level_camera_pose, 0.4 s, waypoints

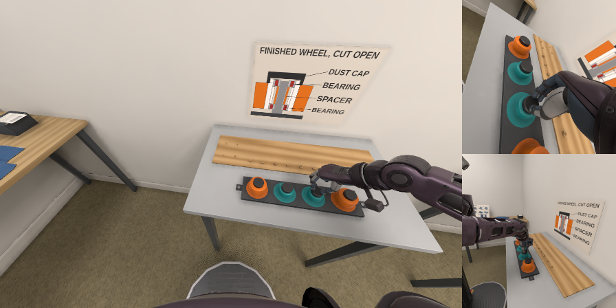R 278 439 240, 0 100 0, -70 0 71, 14, tips 12 27 104, 20 52 105, 5 53 105, -8 34 55, -18 33 50. Base. Camera 1361, 0 75 66, 100 0 0
R570610310500600500430500571014t500500500i500500500m500500500r500500500l500500500 B500500500

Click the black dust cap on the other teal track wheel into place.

R570608310500600500430500571014t500499501m500500501
